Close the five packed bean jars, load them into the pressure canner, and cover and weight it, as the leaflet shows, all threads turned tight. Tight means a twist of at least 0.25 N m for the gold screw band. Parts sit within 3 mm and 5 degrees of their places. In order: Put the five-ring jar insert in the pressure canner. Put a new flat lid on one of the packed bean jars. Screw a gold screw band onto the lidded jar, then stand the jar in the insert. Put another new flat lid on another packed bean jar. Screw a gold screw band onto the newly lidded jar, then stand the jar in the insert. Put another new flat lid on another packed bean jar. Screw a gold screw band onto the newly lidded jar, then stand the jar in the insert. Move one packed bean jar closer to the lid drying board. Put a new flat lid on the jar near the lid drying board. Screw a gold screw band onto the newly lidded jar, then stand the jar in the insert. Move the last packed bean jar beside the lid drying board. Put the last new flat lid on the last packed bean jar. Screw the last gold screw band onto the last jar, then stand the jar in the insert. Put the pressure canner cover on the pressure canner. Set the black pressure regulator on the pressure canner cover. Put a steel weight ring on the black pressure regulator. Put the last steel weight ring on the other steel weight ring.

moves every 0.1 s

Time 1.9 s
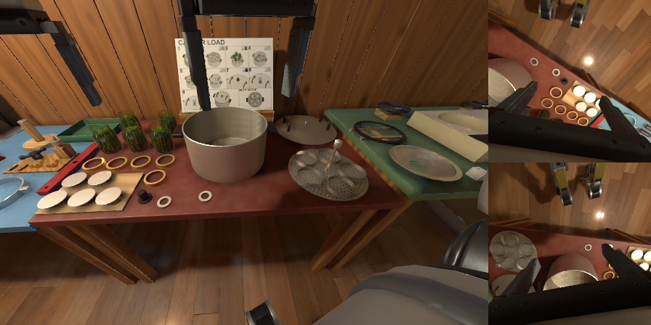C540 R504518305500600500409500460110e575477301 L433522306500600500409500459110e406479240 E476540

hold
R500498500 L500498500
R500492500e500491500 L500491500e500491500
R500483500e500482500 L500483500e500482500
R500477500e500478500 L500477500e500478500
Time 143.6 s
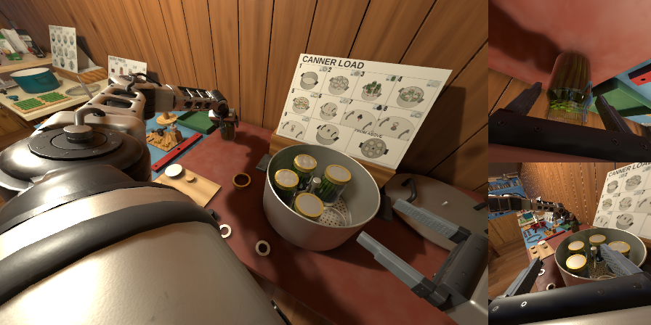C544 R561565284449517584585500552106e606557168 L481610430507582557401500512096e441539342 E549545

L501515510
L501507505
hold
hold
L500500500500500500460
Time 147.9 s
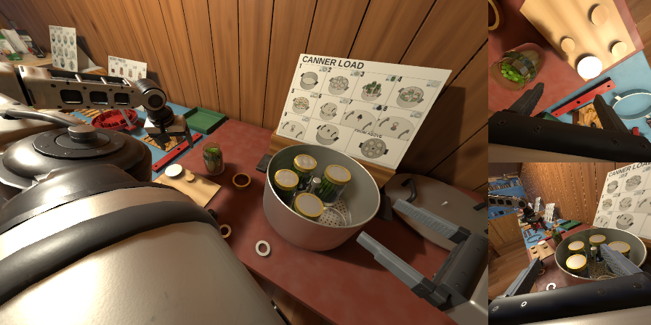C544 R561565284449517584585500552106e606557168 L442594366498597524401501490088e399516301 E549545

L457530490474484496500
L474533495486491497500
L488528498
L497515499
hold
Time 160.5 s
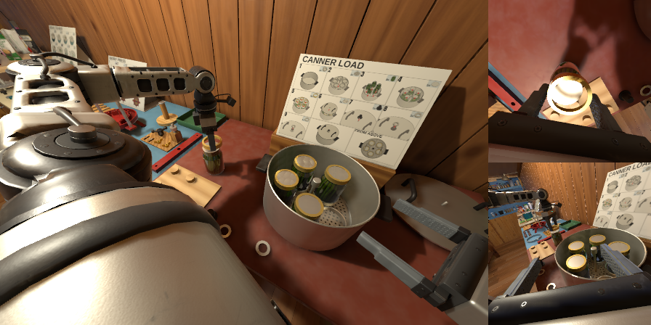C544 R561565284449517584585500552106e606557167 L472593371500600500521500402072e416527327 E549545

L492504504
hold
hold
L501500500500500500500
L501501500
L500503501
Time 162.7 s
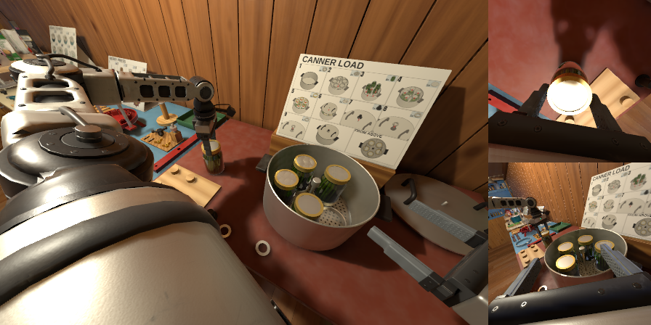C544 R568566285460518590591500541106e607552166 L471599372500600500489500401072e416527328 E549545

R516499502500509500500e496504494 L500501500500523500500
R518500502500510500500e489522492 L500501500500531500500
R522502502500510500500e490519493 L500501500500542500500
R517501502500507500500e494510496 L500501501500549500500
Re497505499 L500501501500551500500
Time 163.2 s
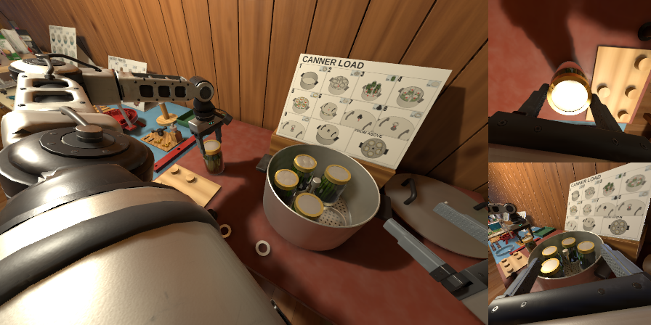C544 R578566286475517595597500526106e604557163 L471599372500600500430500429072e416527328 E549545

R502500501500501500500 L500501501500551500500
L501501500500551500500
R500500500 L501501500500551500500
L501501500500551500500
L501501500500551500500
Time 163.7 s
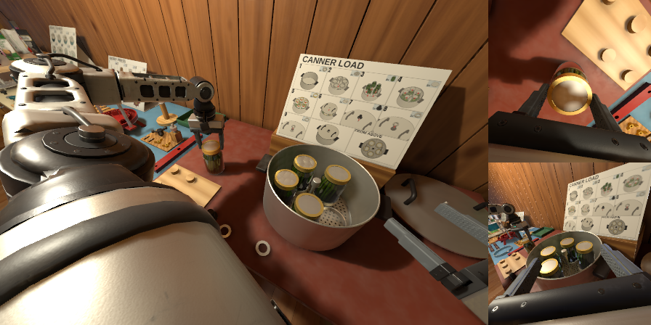C544 R578566286475517595597500525106e604558162 L471599372500600500401500516072e416527328 E549545

L501501500500551500500
L500501500500551500500
L500501499500552500500
L500501499500551500500
L500501499500551500500
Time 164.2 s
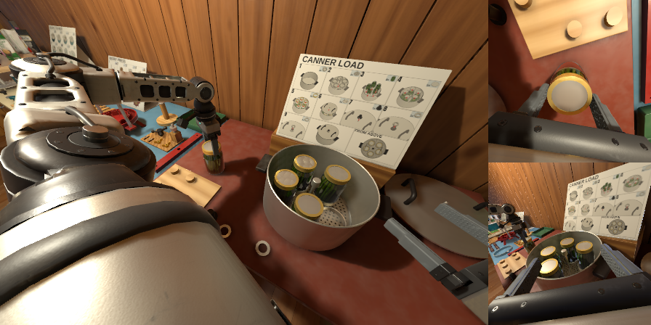C544 R578566286475517595597500525106e604558162 L471599372500600500456500590072e416526328 E549545

L500501500500551500500
L499501500500551500500e499503501
L499501500500551500500
L499501500500551500500
L499501500500551500500
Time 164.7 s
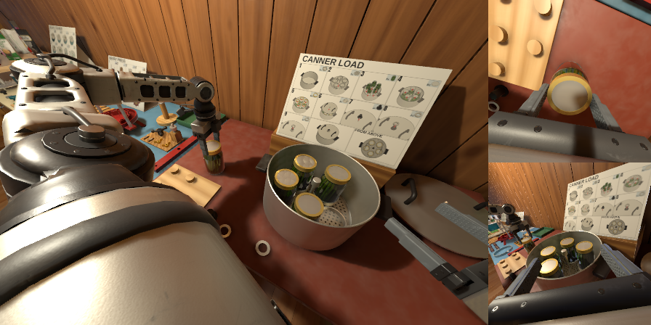C544 R578565286475517595597500525106e604558162 L471599372500600500548500588072e416527328 E549545

L499501500500551500500
L500501500500551500500
L500501500500551500500
L500501500500551500500
L500501500500552500500
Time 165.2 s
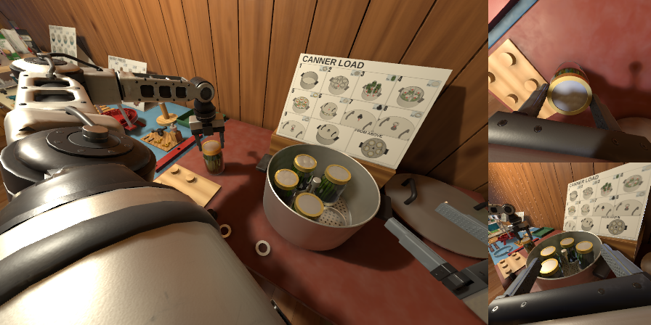C544 R578565286475517595597500525106e604558162 L471599372500600500599500511072e417526328 E549545

L499501500500552500500
L499501500500551500500
L499501500500537500500
L500501501500517500500
hold
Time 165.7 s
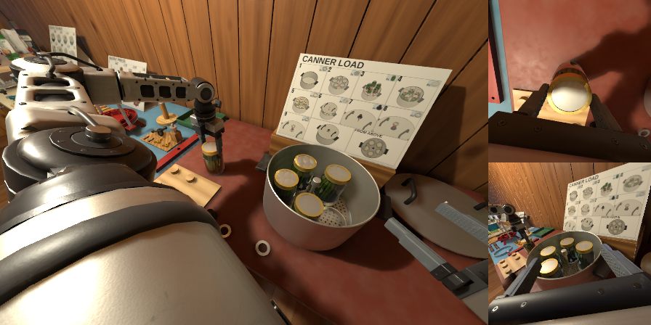C544 R578565286475517595597500525106e604558162 L471599372500600500582500443072e417526328 E549545

hold
L500487500
L501471499500498500500
L506455498501493499500
L511446494501489499500
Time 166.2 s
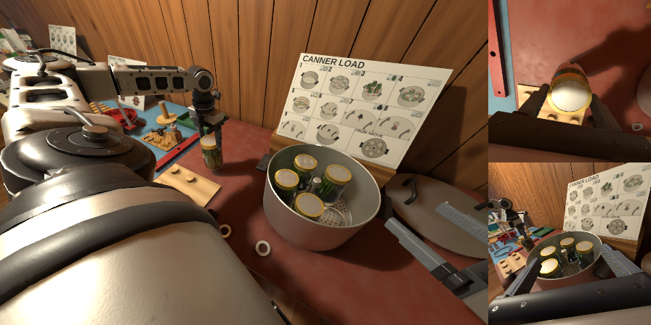C544 R578565286475517595597500525106e604558162 L472589371500600500584500446072e416525327 E549545

L516444491500486500500
L521448487500485500500
L528455483500483499500
L534460480500481499500
L539467478500480500500
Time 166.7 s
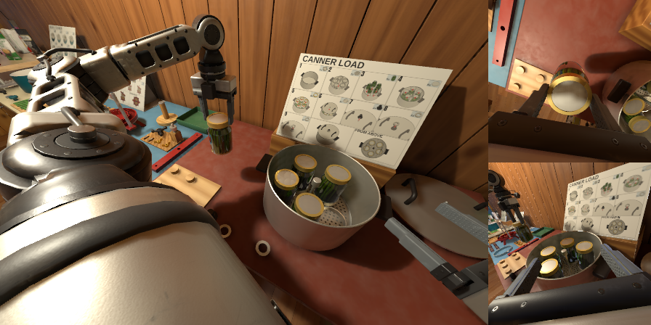C544 R578565286475517595597500525106e604558162 L484564364500600500596500473072e422528332 E549545

L542473476500479500500
L544479473500478499500
L545484472501478499500e540502520
Re500500500 L546489472501477500500e541496517
L547492472500477500500e543493515
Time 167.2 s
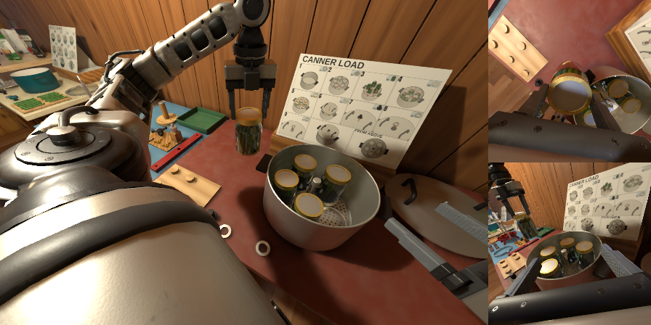C544 R578565286475517595597500525106e604558162 L508554349500600501599500514072e443531344 E549545

Re500500500 L547495471499477499500e542489511
L547497471500477499500e540482507
L546498471500477500500e542477504
L547497471500477500500e542474501
L547497472500478500500e543472497
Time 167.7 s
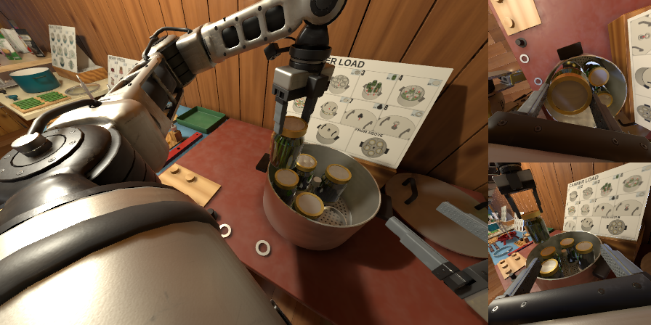C544 R578565286475517595597500525106e604558162 L533553334500600500584500554072e466521347 E549545

L546499472500479500500e545479494
L546499472500481499500e548486491
R500500501 L547499472500483499500
R497502510 L547499472500484499500
R495504521 L545501472500485500500
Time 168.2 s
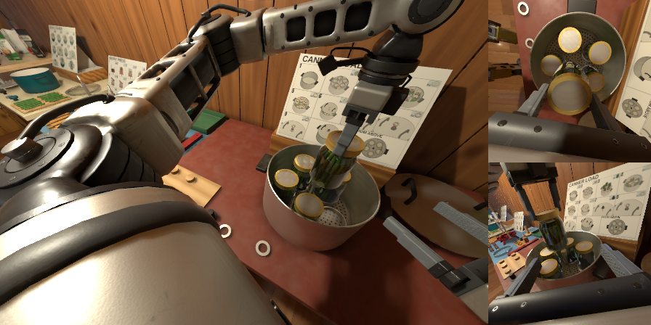C544 R578566288475517595597500525106e604560164 L559554319500600500561500579072e492514342 E549545

R492506532 L538503477500489500500
R490507540 L529504483500493500500
R488507543 L516502491500496499500
R488507542
R490506535e493513537
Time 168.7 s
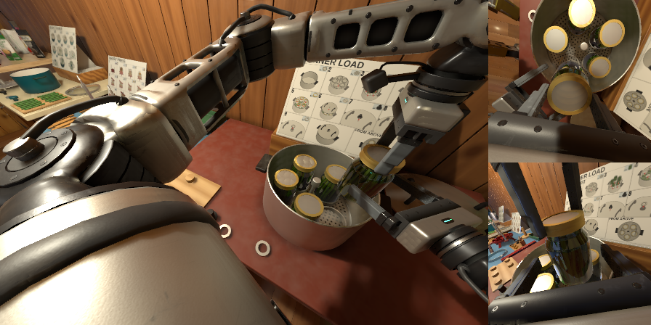C544 R572569308475517595597500525106e600574187 L572556311500600500550500586072e505514336 E549545

R493505527e495507528 Le499497500
R497502514e496504515
R499500504e498501505
hold
hold
hold
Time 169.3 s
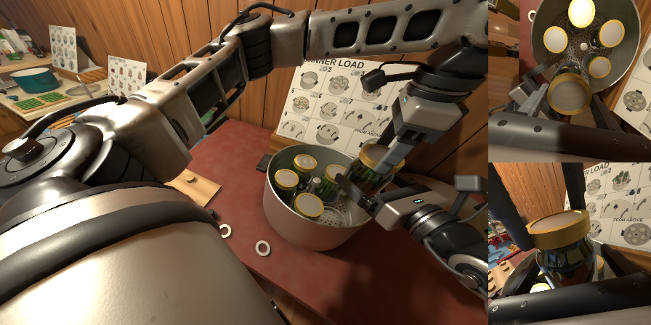C544 R570571316475517595597500525106e599576194 L571556311500600500550500586072e505513336 E549545

hold
hold
R500500499
hold
R500499499
hold
hold
R500500500500500500464
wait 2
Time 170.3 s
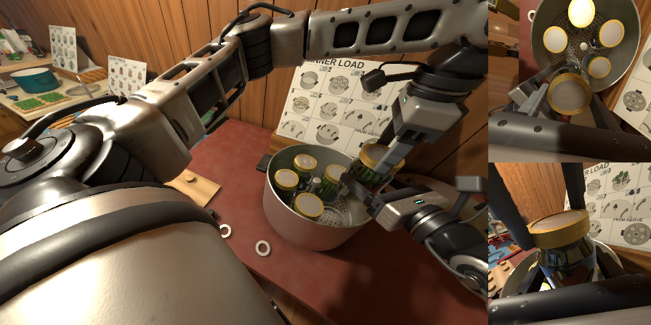C544 R570571316475517595597500525079e599576194 L572556311500600500550500586072e505513336 E549545

hold
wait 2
L500498499500509501500
L500498499500525501500
L499498499500535500500
L499497499500537500500e498501501
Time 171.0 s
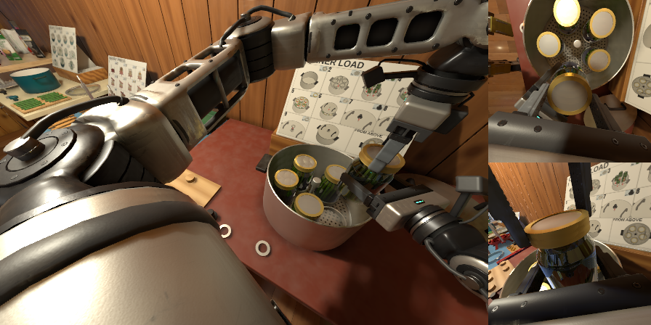C544 R570571316476517595597500525079e599576194 L572556311500600500569500572072e505514336 E549545

L499498499500535500500
L500498499500533500500
L500498500500530500500
L500498500499525500500
L499497499500517500500
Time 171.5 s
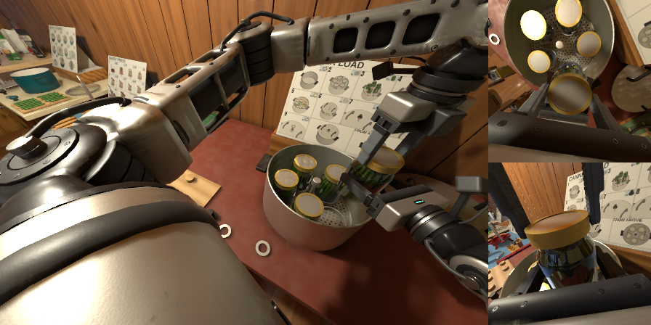C544 R570571316476517595597500525079e599576194 L572556311500600500599500515072e506516336 E549545

L499497499500508500500
hold
hold
L500498500500509500500e498496500
L500498499500517500500
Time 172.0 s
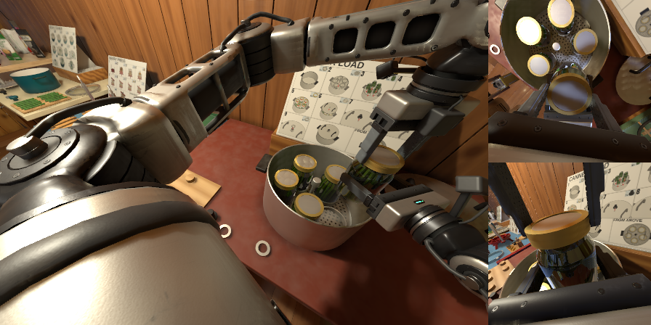C544 R570571315476517595597500525079e599576194 L571556311500600500600500506072e505516336 E549545

L499497499500513500500
hold
hold
L499498499500506500500
L499498499500510501500
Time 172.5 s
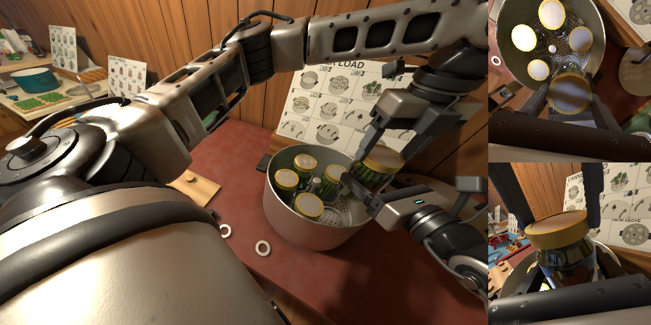C544 R571571316477517596597499524079e598577194 L572556311500600501600500490072e505516336 E549545

L499498499500509501500
hold
hold
R500500500500500500500
hold
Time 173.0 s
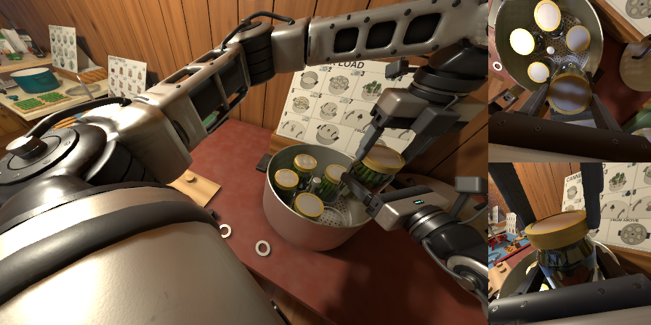C544 R571571316478517596597500522079e597578194 L572556311500600501599500485072e506516336 E549545

hold
hold
R499500500500499500526
hold
hold
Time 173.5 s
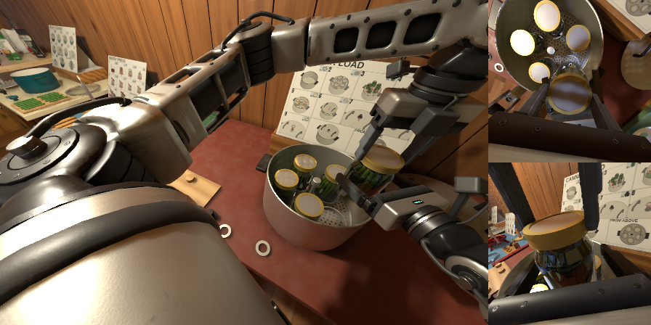C544 R571571316479517596598499522105e596579194 L571556311500600500598501482072e506516336 E549545

hold
R500499498500499500500
R502497487500497501500
R504494473 L499499500
R508493462 L500512500
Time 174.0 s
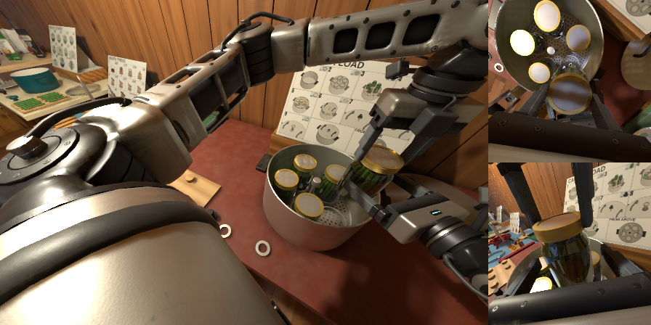C544 R572570310476517596597500524105e599575188 L571556311500600500598500482072e506516336 E549545

R509492458 L500529500
R511492457 L500543500
R511492457e509464453 L500549500
R509493462e507462458 L500551499
R507494471e503469469 L500548499
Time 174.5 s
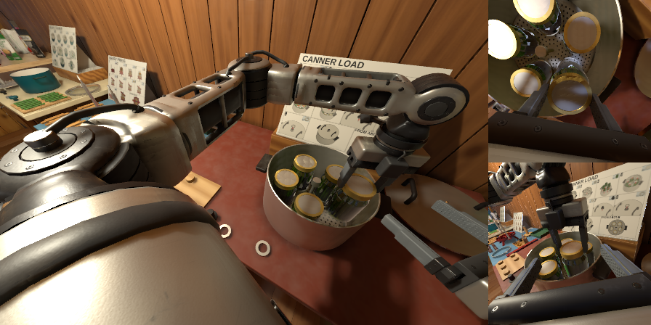C544 R578565286476517596597500524105e603560164 L572583311500600501598500482072e505528338 E549545

R504496483e500482483 L499538500
Re500493494 L499527500
L500519500
L500516499
L500509500
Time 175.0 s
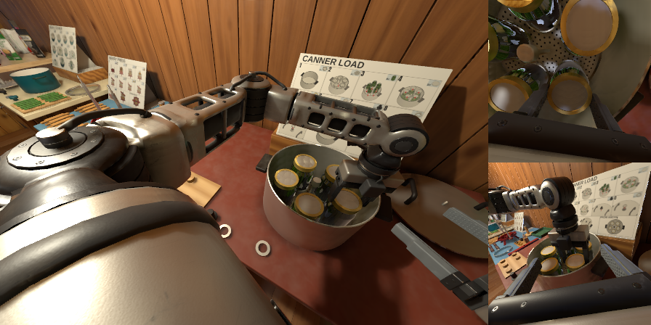C544 R579565283476517596597500524105e603555159 L572597311500600501598500482072e505536337 E549545

hold
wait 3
R499500500
hold
R499500500
hold
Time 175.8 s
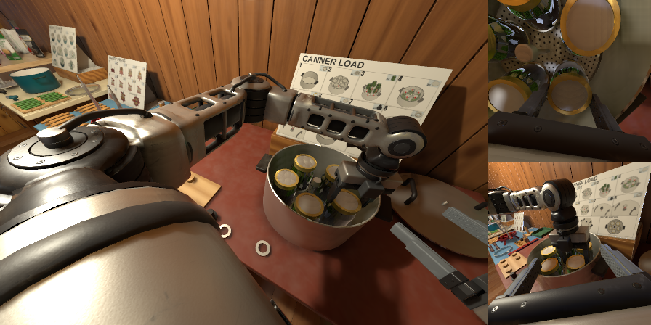C544 R579565284476517596597500524105e603556160 L572597311500600501598500482072e505536337 E549545

hold
L500500500500500500510
hold
hold
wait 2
L499493499
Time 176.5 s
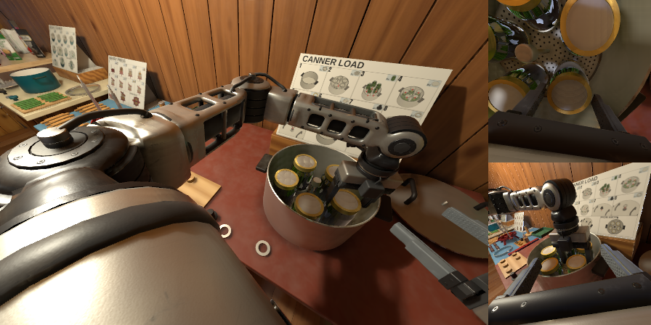C544 R579565284476517596597500524105e604556160 L572597311500600501598500482082e505537337 E549545

L500484500
L500473500e498485502
L500467500e498481502
L500468500e500483501
L500475500e500489500
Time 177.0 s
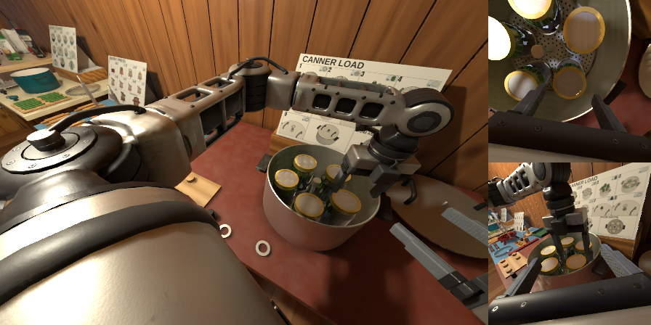C544 R579565284476517596597500524105e604556160 L572584311500600501598500482082e505530338 E549545

L500485500e499491500
Le500497500
hold
hold
hold
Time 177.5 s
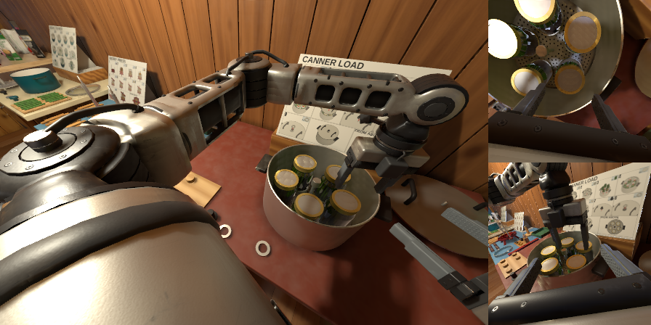C544 R579565284476517596597500524105e604556160 L572580311500600500598500482082e505528338 E549545

hold
B500500499
B500500494
B500500486
B500500477
R500500499 B500500468
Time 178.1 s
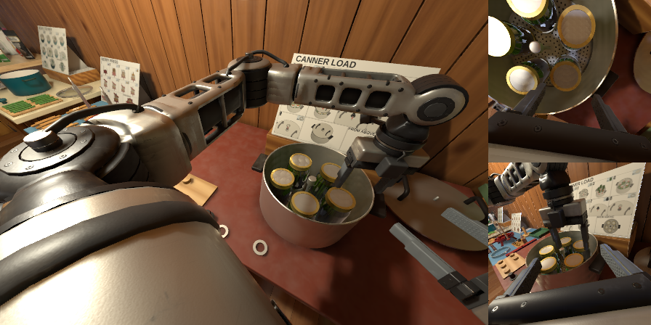C544 R579565284476517596597500524105e603556160 L572580311500600500598500482082e505528338 E549545

L501500500 B500500460
B500500453
B500500446
L500500499 B500500440
R501500499 B500500435
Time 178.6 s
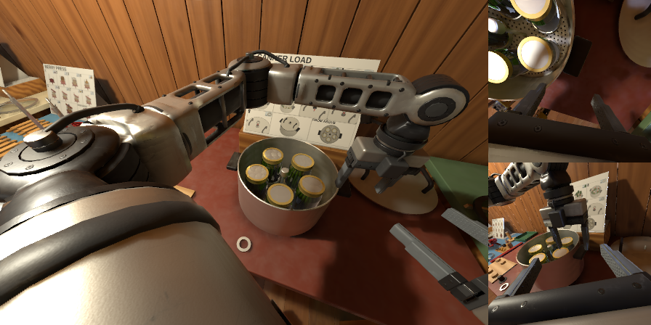C544 R578565283476517596597500524105e603556159 L572580311500600500598500482082e505528338 E549545

B500500430
B500500425
B500500422
B500500420
B500500418
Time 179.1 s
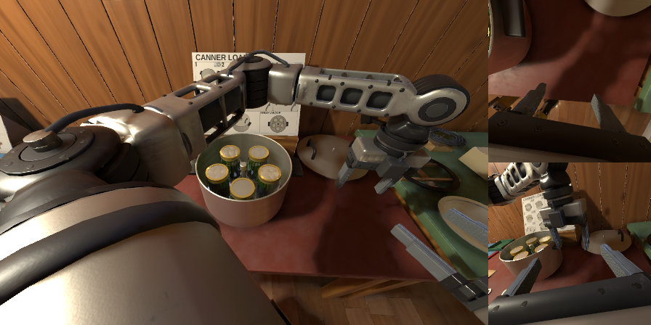C544 R579565283476517596597500524105e603555159 L572580311500600500598501482082e505528338 E549545

B500500417
B500500418
B500500420
B500500422
B500500425
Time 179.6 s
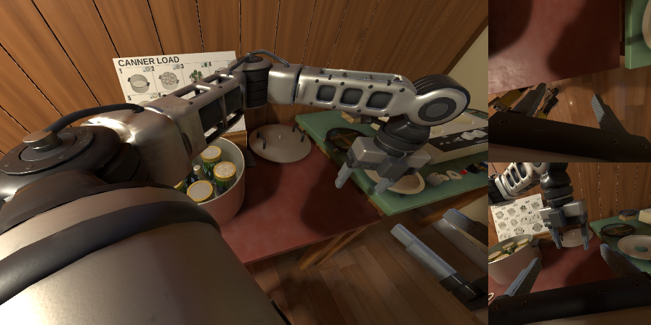C544 R579565283476517596597500524105e604555159 L572580311499600500598501482082e505528338 E549545

B500500428
B500500433
B500500439
B500500445
B500500452
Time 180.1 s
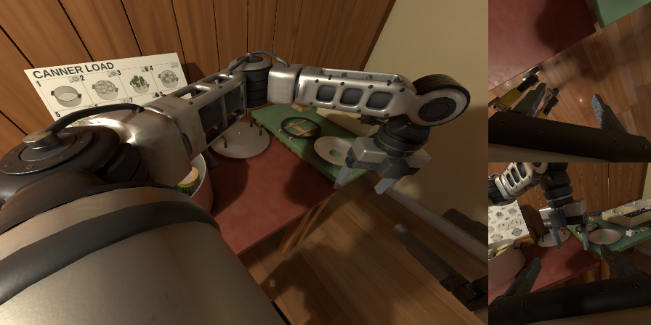C544 R579565283476517596597500524105e603555159 L572580311500600501598501482082e505528338 E549545

B500500459
R499500501 B500500467
B500500475
L500500501 B500500483
R500500501 L499500501 B500500492
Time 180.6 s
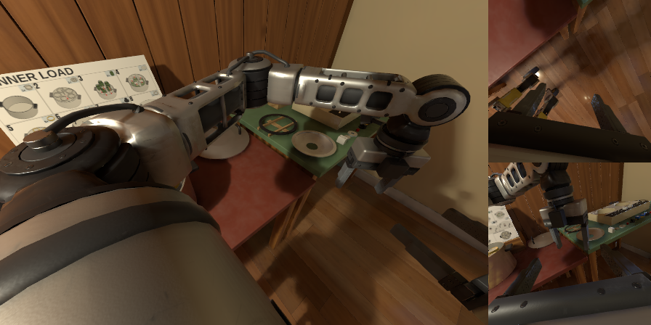C544 R579565283476517596597500524105e603556160 L572580311500600501598501482082e505528338 E549545

B504500498
B514500501
B526500501
B538500500
B548500500
